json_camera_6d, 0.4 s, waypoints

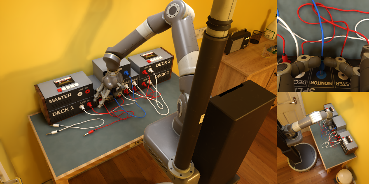R -148 28 1404, -7 74 67, -83 32 -45, 5, tips 0 -16 158, 30 103 173, 0 12 160, -30 100 175. Camera 996, 4 -78 -63
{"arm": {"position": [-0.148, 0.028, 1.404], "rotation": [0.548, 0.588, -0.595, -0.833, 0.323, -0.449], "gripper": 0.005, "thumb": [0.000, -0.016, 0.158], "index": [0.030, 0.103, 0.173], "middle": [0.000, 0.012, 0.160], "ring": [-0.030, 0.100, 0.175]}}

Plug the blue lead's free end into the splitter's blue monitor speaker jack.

{"arm": {"position": [-0.150, 0.024, 1.408], "rotation": [0.548, 0.593, -0.590, -0.833, 0.319, -0.453], "gripper": 0.000, "thumb": [0.000, 0.000, 0.147], "index": [0.030, 0.108, 0.170], "middle": [0.000, -0.015, 0.139], "ring": [-0.030, 0.099, 0.175]}}
